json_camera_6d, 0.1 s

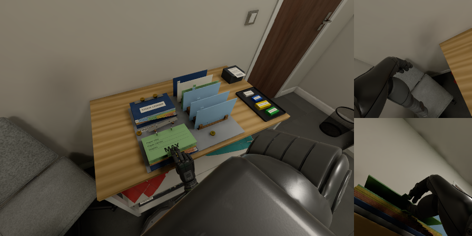R -14 153 646, -40 -65 65, -5 -69 -72, 6, tips 14 36 124, 23 57 125, 5 57 126, -10 43 56, -22 41 51. L -465 -39 320, 0 64 77, 62 61 -50, 96, tips 15 12 123, 21 -106 124, 4 -106 125, -13 -107 122, -28 -104 102. Base. Head -38 50. Camera 662, 0 -64 -77
{"right": {"position": [-0.014, 0.153, 0.646], "rotation": [-0.915, 0.320, -0.246, -0.048, -0.691, -0.721], "gripper": 0.006, "thumb": [0.014, 0.036, 0.124], "index": [0.023, 0.057, 0.125], "middle": [0.005, 0.057, 0.126], "ring": [-0.010, 0.043, 0.056], "little": [-0.022, 0.041, 0.051]}, "left": {"position": [-0.465, -0.039, 0.320], "rotation": [0.787, -0.473, 0.396, 0.617, 0.605, -0.503], "gripper": 0.096, "thumb": [0.015, 0.012, 0.123], "index": [0.021, -0.106, 0.124], "middle": [0.004, -0.106, 0.125], "ring": [-0.013, -0.107, 0.122], "little": [-0.028, -0.104, 0.102]}, "base": [0.000, 0.000, 0.000], "head": [-0.664, 0.873]}

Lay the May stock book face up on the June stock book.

{"right": {"position": [-0.009, 0.162, 0.638], "rotation": [-0.915, 0.320, -0.247, -0.047, -0.691, -0.721], "gripper": 0.006, "thumb": [0.014, 0.036, 0.124], "index": [0.023, 0.057, 0.126], "middle": [0.005, 0.058, 0.126], "ring": [-0.011, 0.043, 0.055], "little": [-0.022, 0.041, 0.051]}, "left": {"position": [-0.465, -0.039, 0.320], "rotation": [0.787, -0.473, 0.396, 0.617, 0.604, -0.504], "gripper": 0.096, "thumb": [0.015, 0.012, 0.123], "index": [0.021, -0.106, 0.124], "middle": [0.004, -0.106, 0.125], "ring": [-0.013, -0.107, 0.122], "little": [-0.028, -0.104, 0.102]}, "base": [0.000, 0.000, 0.000], "head": [-0.664, 0.873]}
